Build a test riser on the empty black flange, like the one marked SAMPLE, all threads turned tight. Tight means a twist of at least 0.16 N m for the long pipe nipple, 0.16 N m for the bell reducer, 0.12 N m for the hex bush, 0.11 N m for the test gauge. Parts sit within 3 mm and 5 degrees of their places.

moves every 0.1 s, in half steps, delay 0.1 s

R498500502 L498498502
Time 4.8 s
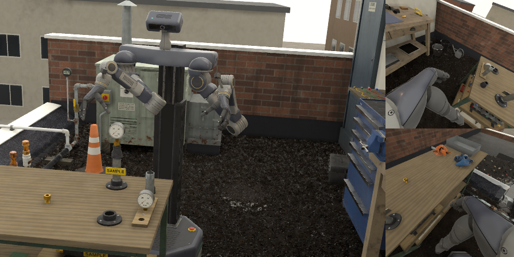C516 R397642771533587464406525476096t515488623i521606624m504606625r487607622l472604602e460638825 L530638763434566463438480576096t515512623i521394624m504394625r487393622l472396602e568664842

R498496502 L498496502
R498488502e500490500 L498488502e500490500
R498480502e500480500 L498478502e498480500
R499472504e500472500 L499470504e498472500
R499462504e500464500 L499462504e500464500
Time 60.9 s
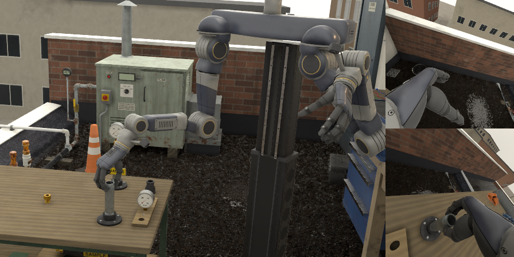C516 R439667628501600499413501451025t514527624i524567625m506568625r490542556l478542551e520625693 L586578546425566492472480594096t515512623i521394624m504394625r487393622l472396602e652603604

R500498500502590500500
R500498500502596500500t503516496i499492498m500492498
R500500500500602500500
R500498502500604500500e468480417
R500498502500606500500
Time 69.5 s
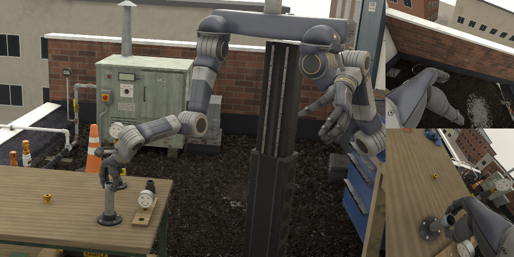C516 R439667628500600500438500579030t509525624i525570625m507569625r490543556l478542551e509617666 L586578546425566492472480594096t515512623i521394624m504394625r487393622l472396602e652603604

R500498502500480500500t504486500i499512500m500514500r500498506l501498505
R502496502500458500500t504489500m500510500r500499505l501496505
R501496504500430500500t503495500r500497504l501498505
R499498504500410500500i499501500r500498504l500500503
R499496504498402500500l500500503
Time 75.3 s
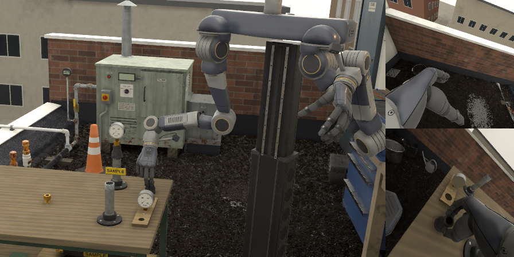C516 R469688692500600500490500401026t515526625i524568626m507567626r490540566l479539560e540623704 L586578546425566492472480594096t515512623i521394624m504394625r487393622l472396602e652603604

Rt503529489i498488496m499488494r500500497
R500486502500494500500t504535485i498483494m499483493l501500497
R500464502500484500500i498482494r500500497l501501497
R499444492500476500500t504535484i497480493m500481492r500500497
R497434475500468500500r500500497l500500498
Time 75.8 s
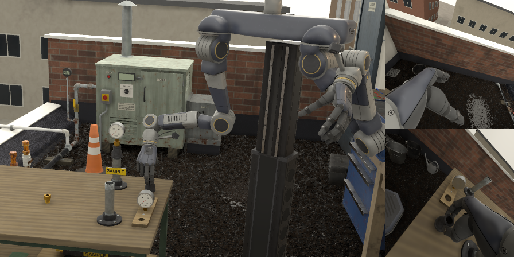C516 R469683692500600500497500400023t515530623i524567625m506567624r490540562l479540556e538623703 L586578546425566492472480594096t515512623i521394624m504394625r487393622l472396602e652603604

R495432459500464500500t503533486i497481494m499482493r500500497l500500498
R493438445500462500500t503531487i498482494m499483493l500500498
R492444436500462500500t502529489i498484495m499485494r500501497l500501498
R492444434500462500500t502527490i498485496m500486495l500501498
R495454447500470500500t502525491i498486496m500487495
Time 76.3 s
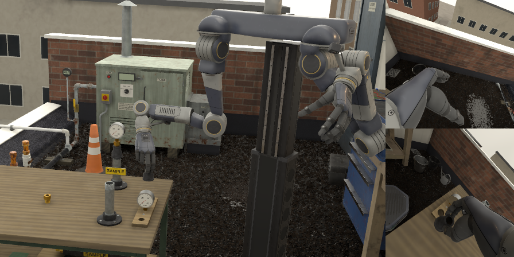C516 R467666678500600500532500405023t515529624i524567625m506566625r490540558l479540553e528625694 L586578546425566492472480594096t515512623i521394624m504394625r487393622l472396602e652603604

R498472469500482500500t502524491i498487496r499501499l500501499
R500484484500490498500t502523492i498488496m500488495l500501499
R500486488498492498500t502522493m500489496r499501499
R498486488498492500500t502521493i498489497r500502499e488500497
R498486488500492500500e489502511
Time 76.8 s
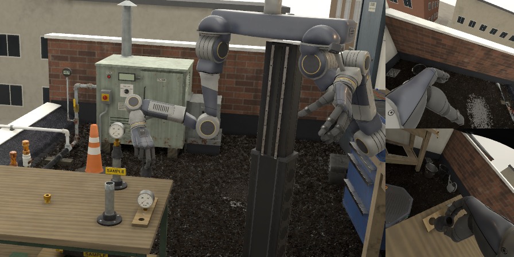C516 R467660670500600500546500411023t515528624i524567625m506566625r490542556l478542551e523625690 L586578546425566492472480594096t515512623i521394624m504394625r487393622l472396602e652603604

R497488490500492500500e488502517
R497488490498492500500t502523493i498488497e488500519
R500486488498492500500t502524492i498487496m499488496e488500519
R500486486500492500500e485500520
R498484482500490500500e481500524
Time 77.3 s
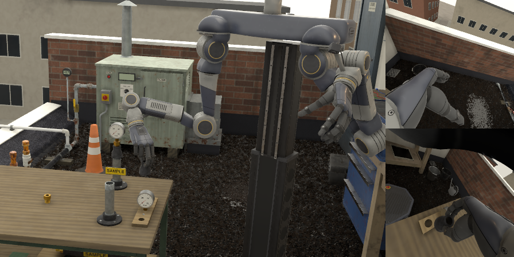C516 R466657666500600500552500415023t515528624i524567625m506566625r490543556l478542551e520625695 L586578546425566492472480594096t515512623i521394624m504394625r487393622l472396602e652604604

R499480480500488500500e475498525
R499480480500486500500t502523492i498488496e471496525
R499480480498486500500e469496520
R499480478498486500500t502522493i498489497m500489496e468494516
R494474469500480500500e451490518
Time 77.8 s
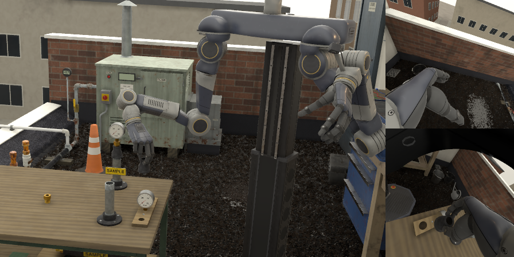C516 R465652660500600500562500422023t515528624i524567625m506566625r490543556l478542551e512624701 L586578546425566492472480594096t515512623i521394624m504394625r487393622l472396602e652603604

R484468452500472500500e424480513
R471468442498466500500e401470506
R461474439498462500500e389456502
R451482439500462500500e381442497
R443492440500462500500e383428485
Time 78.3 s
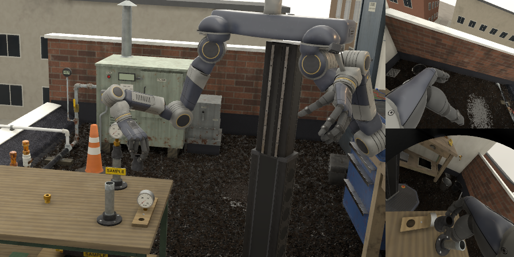C516 R458645646500600500583500444023t515528624i523567625m506566625r490543556l478542551e485614703 L586578546425566492472480594096t515512623i521394624m504394625r487393622l472396602e652603604

R441496444498464500500e398426461
R439496444498464502500e417426435
R446496449498466502500e439432428
R461496461498474502500
R477496475498484502500
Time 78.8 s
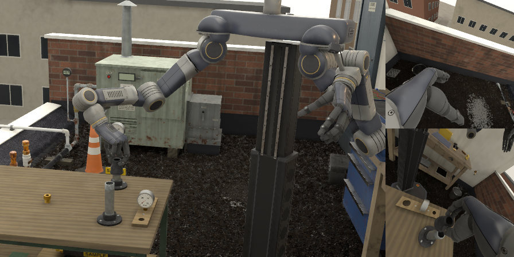C516 R442644630500600500597500474023t515528624i523567625m506566625r490543556l478542551e464595688 L586578546425566492472480594096t515512623i521394624m504394625r487393622l472396602e652604604

R489496491
R496496499500498500500
hold
R502498502t501522493
hold
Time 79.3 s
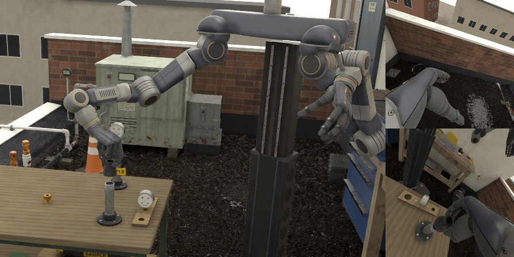C516 R439644628500600500598500479023t515528624i523567625m506566625r490543556l478542551e463593685 L586578546425566491472480594096t515512623i521394624m504394625r487393622l472396602e652604604

hold
hold
hold
R503496504
hold
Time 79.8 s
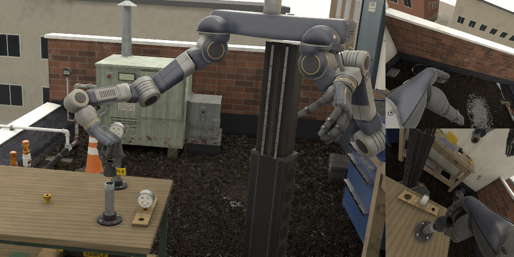C516 R439644628500600500598500479023t514528624i523567625m506566625r490543556l478542551e463593685 L586578546425566492472480594096t515512623i521394624m504394625r487393622l472396602e652604604

R504498502
hold
hold
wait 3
R502504502
R499510504498500500500
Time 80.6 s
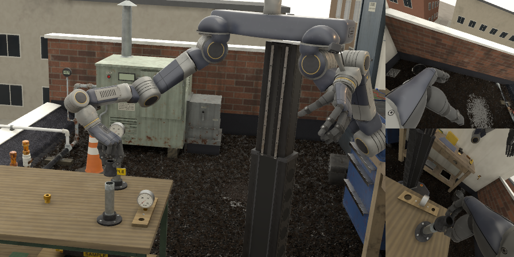C516 R439645628500600500598500479023t514528624i523567625m506566625r490543556l478542551e463593685 L586578546425566492472480594096t515512623i521394624m504394625r487393622l472396602e652604604

R499518504496500499500
R499524504496500501500
R500522502
R502518502
R502516502
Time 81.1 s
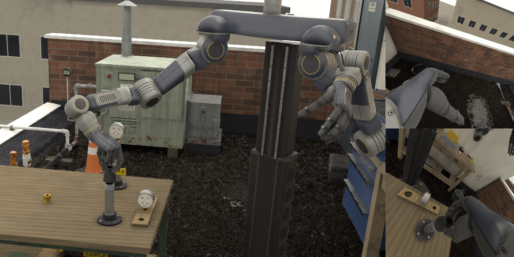C516 R439651628500600498598500479023t514528624i523567625m506566625r490543556l478542551e464595685 L586578546425566492472480594096t515512623i521394624m504394625r487393622l472396602e652604604

R502516502
R502510502
R502504502
R502500502
hold
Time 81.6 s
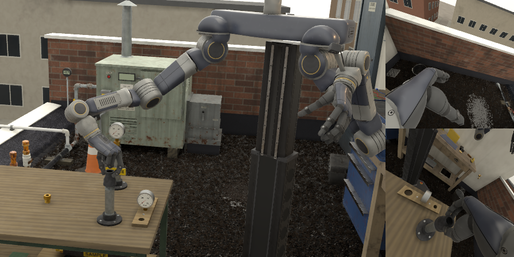C516 R439653628500600498598500479023t513528624i523567625m505566625r490543556l478542551e465595684 L586578545425566492472480594096t515512623i521394624m504394625r487393622l472396602e652604604

hold
R501500504500518500500
R501500504500542500500
R503500504498572500500
R503500504498596500500t504521493m501490496e558564570
R502500502500606500500
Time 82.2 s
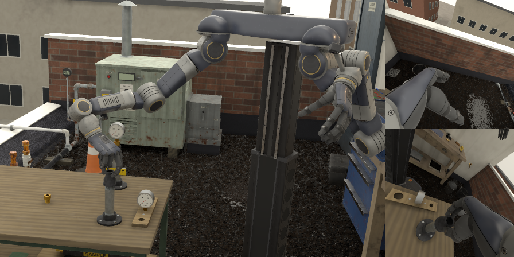C516 R439654628499600498582499442023t512528624i523566625m506567625r490543556l478542551e473605695 L586578546425566492472480594096t515512623i521394624m504394625r487393622l472396602e652604604

R502500502500608500500
R502498502500608502500
R502498502500608502500t506522493i498488496m499488496
R502498502500610500500
R502498502500610500500
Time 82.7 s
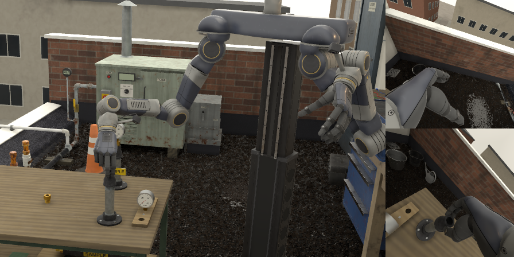C516 R439654628498600500494499400023t513528624i524567625m506567625r490543556l478542551e499621702 L586578546425566492472480594096t515512623i521394624m504394625r487393622l472396602e652603604

R502498500500606502500
R502498500500604502500
R502498502500602502500e540510471
R500498502500602502500e519504460
R500498502502606500500
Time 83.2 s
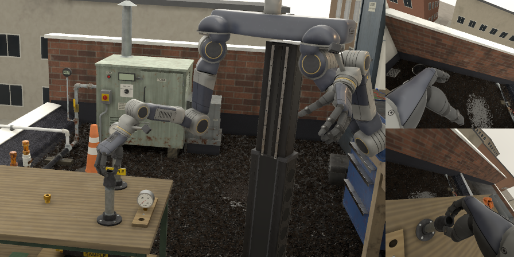C516 R439654628498600501413499450023t514528624i524567625m506567625r490543556l478542551e514625695 L586578546425566492472480594096t515512623i521394624m504394625r487393622l472396602e652603604

R500498500502608500500e460490451
R500496502500608502500
R500496502500608502500
R498496502500608500500
R498496504500608500500
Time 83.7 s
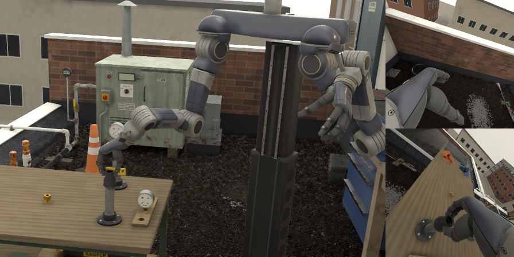C516 R439654628500600503412499547023t515528624i524567625m506566625r490543556l478542551e501619678 L586578545425566492472480594096t515512623i521394624m504394625r487393622l472396602e652604604

R498496504500608500500
R498496504500608500500
R497494506498594500500e480446417
R497494506498574500500e499452425
R499496506500562500500e498452435
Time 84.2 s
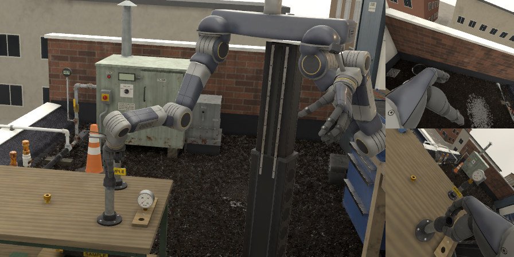C516 R439654627502600502487499599023t514527624i523566625m506566625r490543556l478542551e494606655 L586578545425566492472480594096t515512623i521394624m504394625r487393622l472396602e652604604

R499496506500558500500e486450450
R501494504500554500500t503522493i498489497m500491496
R501494504500546502500
R501494504498526500500
hold
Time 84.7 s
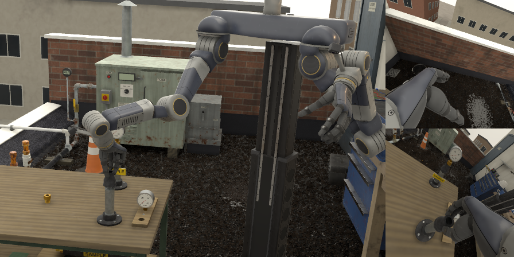C516 R439654627502600501534499594024t514527624i523566625m506566625r490543556l478542551e490597648 L586578545425566492472480594096t515512623i521394624m504394625r487393622l472396602e652604604

R501494504500500500500
Rt503521493i499490496
hold
R501496504t502514496i499493498m500494498
Rt500503499i499498500m500499499
Rt500499500i499501501m500501500
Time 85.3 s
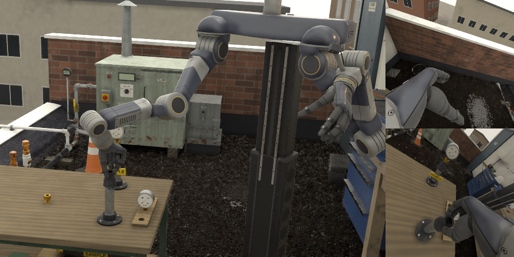C516 R439654628503600501535499594025t514527624i524567625m506566625r490543556l478542551e490597648 L586578545425566492472480594096t515512623i521394624m504394625r487393622l472396602e652604604

R501496504500498500500t500498500i500502500m500502500
R501498504500492500500t500497500i500504500m500504500
R502500502500476500500t500495500i500506500m500506500r500499501l500500501e518510498
R500500502500454500500t501495500i500504500r500498504l500498504
R502500502498426500500t501497500r500499503l500499503
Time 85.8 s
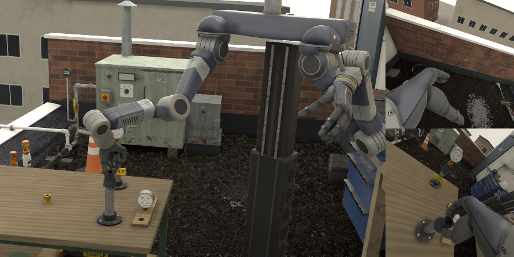C516 R439653628502600501517499599037t514521624i523573625m506572625r490542557l478541552e494600648 L586578546425566492472480594096t515512623i521394624m504394625r487393622l472396602e652604604

R502500502500408502500r500499506l501498505
R502500502500400502500r500499505l501500503
R502500502500398500500t500501500r500500504l500500503
R502500502500398500500r500500502l500500502
R502500502500398500500r500500502
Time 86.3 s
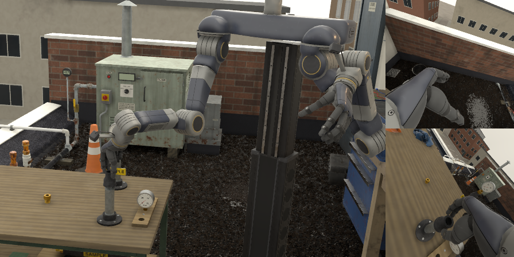C516 R439653628501600502431499572038t515520624i523573625m506573625r490541564l478540558e508617666 L587578546425566492472480594096t515512623i521394624m504394625r487393622l472396602e652604604

R502500502500398500500i500501500
R502500502500400500500l501500501
R499498504500400500500
R499498504498400500500
R499500504498400500500
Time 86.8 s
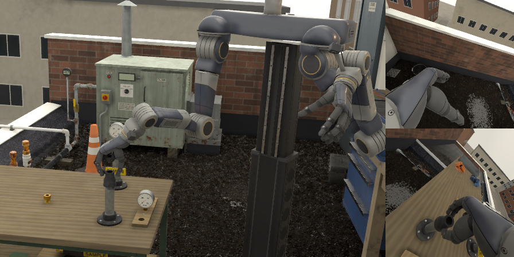C516 R440653628500600502401500485038t515520624i523573625m506573625r490541565l479540559e517624687 L587578546425566492472480594096t515512623i521394624m504394625r487393622l472396602e652604604

R499500504500402500500e506502531
R498500504500404500500e485500520
R498500504498404500500
R498500504498402500500
R499500504500398498500e435488486
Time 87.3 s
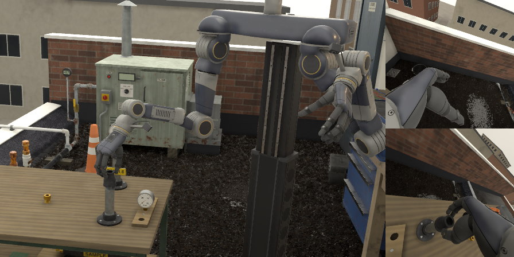C516 R440654628498600500452500412038t515520624i523574625m506573625r490541566l479540559e513624690 L586578546425566492472480594096t515512623i521394624m504394625r487393622l472396602e652604604

R498498504500398498500
R498498504500398500500
R499500504500398500500
R499500504500398498500
R499498504500398498500
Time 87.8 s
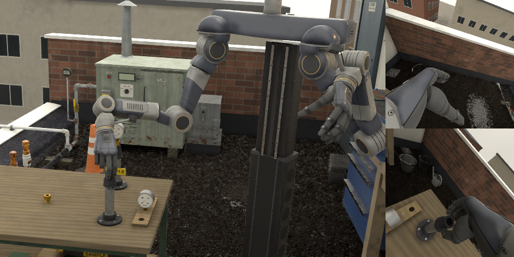C516 R439654628499600500545500411038t515520624i523574625m506573625r490541566l479540559e490616685 L586578546425566492472480594096t515512623i521394624m504394625r487393622l472396602e652604604

R499498504500398500500
R502498502502398500500
R502498500502398500500
R502498502500400500500
R502498502500404500500
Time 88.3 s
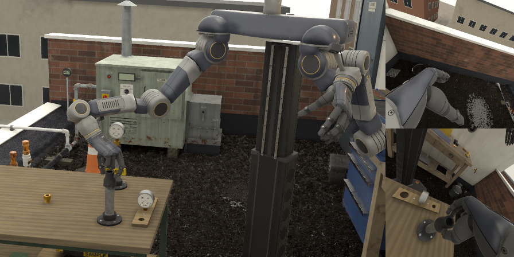C516 R439654628500600500599500487038t515520624i523574625m506573625r490541566l479540559e471599674 L586578546425566492472480594096t515512623i521394624m504394625r487393622l472396602e652604604

R502498502500420500500
R502498502500442500500
R502500502500470500500
hold
hold
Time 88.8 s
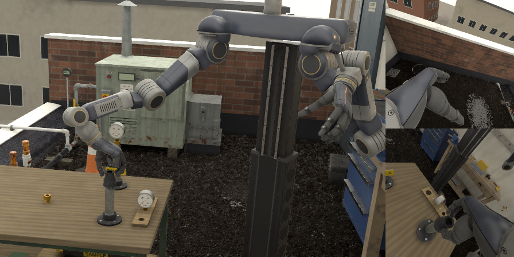C516 R439654628500600500595500531038t515520624i523574625m506573625r490541566l479540559e469591666 L586578546425566492472480594096t515512623i521394624m504394625r487393622l472396602e652604604

hold
Rt500504500i500497500m500495500
Rt500505500i500496500
Rt500505500i500496500m500495500
Rt500504500i500496500m500495500
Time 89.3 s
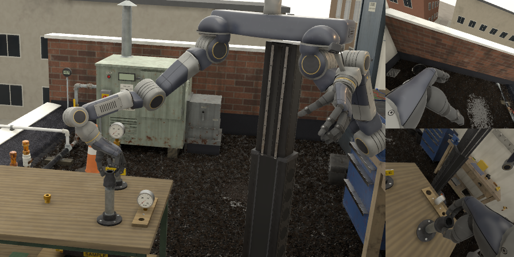C516 R439654628500600500595500531030t515524624i523570625m506569625r490541566l479540559e469591666 L586578546425566492472480594096t515512623i521394624m504394625r487393622l472396602e652604604

R501498504500502500500t500499500i500496500
R501498504500508500500t500501499i500501500m500499499
R502500502500526500500t501514497i500496499m500494497r500500499l500500499
R502500502498548500500t502525492i499491497m500489495r500500497l500500497
R501500504498576500500t501518495i499493498m500492497
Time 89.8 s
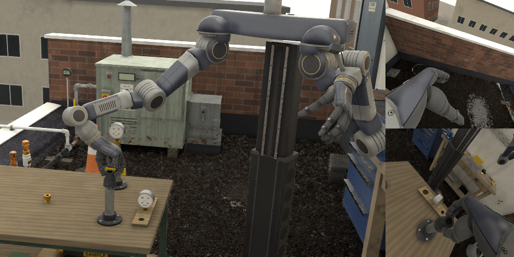C516 R439654627500600500599500512025t515527624i524566625m506566625r490541564l479540558e469594669 L586578545425566492472480594096t515512623i521394624m504394625r487393622l472396602e652604604

R501500504500598500500t502519494i499493498m499492497r500500497
R503498504500608500500t503520494i499492498m499490497r500500497l501501498
R504498502500610500500t504522493i499491497m500489496l501501498
R504500502500610500500t504524492i499490497r500500497l500501498
R502500502500610500500l500500498
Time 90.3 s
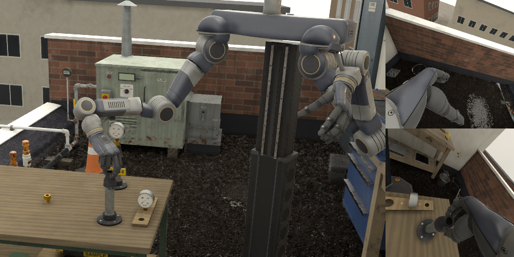C516 R439654628500600500565500424024t514527624i524566624m506566625r490541560l479541554e484612682 L586578546425566492472480594096t515512623i521394624m504394625r487393622l472396602e652604604

R502500502500610500500t504523493i498491498m499489496r500501497l500500498
R504500502500610502500t504521493i498492498l500501498
R504500502500610502500t504520494m499490496
R502500502500608500500t504518495i499492498m500491497r499501498l500501499
R502500500500606500500t504516495i499493498
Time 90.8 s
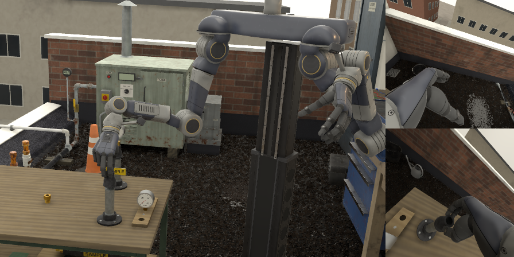C516 R439654628501600500467500406024t515528624i523567625m506566625r490542557l478542552e509623689 L586578546425566492472480594096t515512623i521394624m504394625r487393622l472396602e652603604

R502500500500604502500t503515496m500492497r500501499l500500499
R502500500500602502500t502514496e545504498
R502500500500600500500t502515496i499492498e529500479
R502500500500600500500t502516495m500491497
R502500500502602500500e492494455
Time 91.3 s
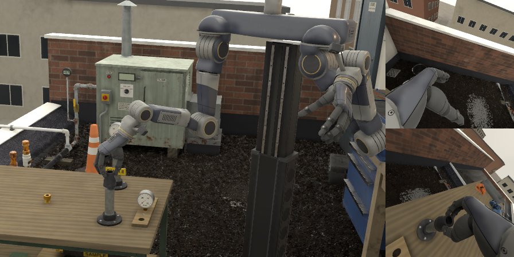C516 R439654628500600499404500474024t516528624i524567625m506566625r490542556l478542551e519625688 L587578546425566492472480594096t515512623i521394624m504394625r487393622l472396602e652603604

R500500500502606500500t501517495i498491498
R500500500500608500500
R500500502500610500500t501518495
R500500502500610500500
R499500504500610500500
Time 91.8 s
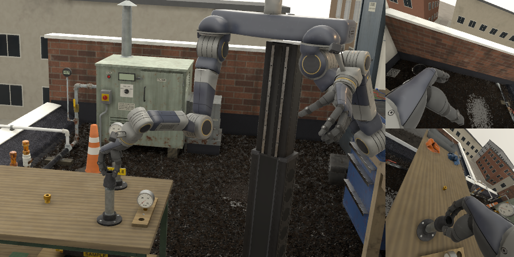C516 R439654628499600500427500568024t516528624i523567625m506566625r490542556l478542551e512618667 L587578545425566492472480594096t515512623i521394624m504394625r487393622l472396602e652603604

R499500504500610500500
R499500504500610498500
R499500506498608498500t502517495i499492498m500492497
R499500506498592500500
R501500504500570500500
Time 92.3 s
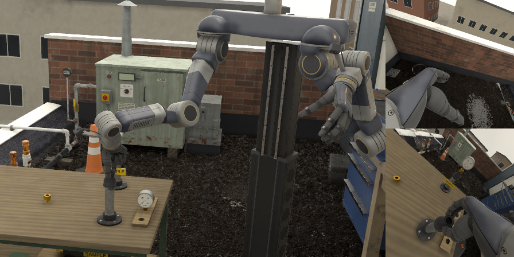C516 R439654627500600500517500599024t515527624i523567625m506566625r490542556l478542551e497601647 L586578545425566492472480594096t515512623i521394624m504394625r487393622l472396602e652604604

R501500504500542500500t502516496i499493498m500493498
R501500506500516500500
hold
R501500504i499494498
Rt501515496m500495498
